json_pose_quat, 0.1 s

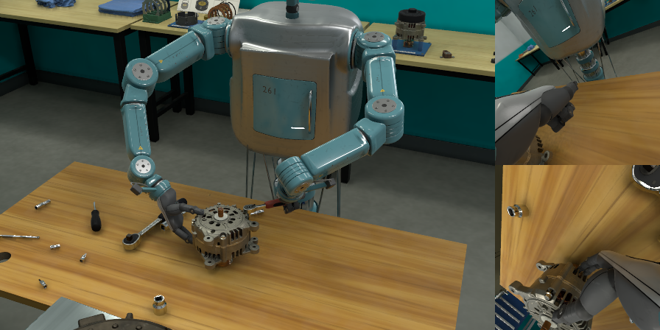R 574 -71 94, 12 99 0, 2 0 -100, 80, tips 21 -1 125, 22 94 125, 3 94 125. L 471 148 98, -6 16 -99, 76 65 6, 0, tips 54 -100 78, 24 -43 56, 5 -40 53. Base. Camera 1671 512 958, -81 -33 -48, -37 93 -1
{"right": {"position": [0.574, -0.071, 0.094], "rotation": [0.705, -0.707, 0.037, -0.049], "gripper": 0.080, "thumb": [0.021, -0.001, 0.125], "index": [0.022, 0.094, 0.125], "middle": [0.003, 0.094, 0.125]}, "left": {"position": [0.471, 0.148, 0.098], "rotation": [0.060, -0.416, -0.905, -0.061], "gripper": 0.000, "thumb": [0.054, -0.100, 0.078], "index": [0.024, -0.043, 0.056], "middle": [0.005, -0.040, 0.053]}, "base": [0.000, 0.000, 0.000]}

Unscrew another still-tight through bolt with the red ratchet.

{"right": {"position": [0.573, -0.066, 0.094], "rotation": [0.707, -0.705, 0.042, -0.043], "gripper": 0.065, "thumb": [0.025, 0.055, 0.114], "index": [0.020, 0.058, 0.121], "middle": [0.004, 0.074, 0.123]}, "left": {"position": [0.440, 0.108, 0.096], "rotation": [0.070, -0.227, -0.970, -0.052], "index": [0.023, -0.048, 0.055], "middle": [0.005, -0.046, 0.052]}}
